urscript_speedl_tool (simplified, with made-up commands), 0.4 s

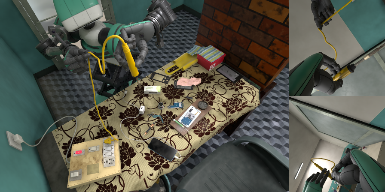R -208 370 437, 89 -39 -25, -28 -1 -96, 0, tips 16 41 124, 17 51 126, 7 45 63, -10 43 56, -22 42 51. L -57 332 346, 1 6 -100, 100 -2 1, 14, tips 14 -31 124, 24 -60 125, 6 -61 125, -10 -43 56, -22 -42 50. Camera 937, -6 81 58, 100 7 0

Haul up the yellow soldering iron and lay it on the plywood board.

right: speedl(in_tool([0.014, 0.008, 0.021, 0.00, 0.00, 0.00]), a=5)
right: rq_move(255)
right: set_thumb([0.000, 0.000, 0.000])
right: set_index([0.000, 0.000, 0.000])
right: set_middle([0.000, 0.000, 0.000])
right: set_ring([0.000, 0.000, 0.000])
right: set_little([0.000, 0.000, 0.000])
left: speedl(in_tool([-0.102, -0.033, -0.012, -0.13, -0.27, 0.00]), a=5)
left: rq_move(255)
left: set_thumb([0.000, 0.000, 0.000])
left: set_index([0.000, 0.000, 0.000])
left: set_middle([0.000, 0.000, 0.000])
left: set_ring([0.000, 0.000, 0.000])
left: set_little([0.000, 0.000, 0.000])
